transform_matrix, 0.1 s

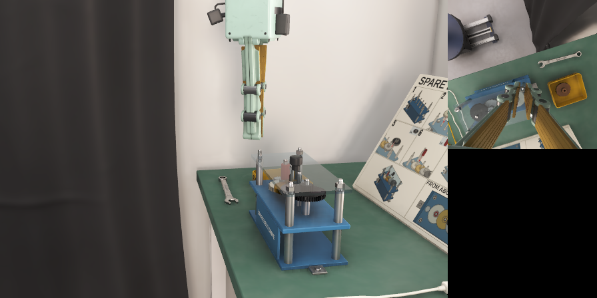R 708 -558 187, 0 0 -100, 90 -44 0, 12. Base. Camera -143 -348 370, 95 -17 -25, -18 -98 0
matrix: 0.442 0.897 -0.004 0.708 0.897 -0.442 0.002 -0.558 -0.001 -0.005 -1.000 0.187; gripper: 0.012
base: 0.000 0.000 0.000

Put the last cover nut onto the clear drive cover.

matrix: 0.100 0.995 0.000 0.708 0.995 -0.100 -0.005 -0.565 -0.005 0.001 -1.000 0.187; gripper: 0.000
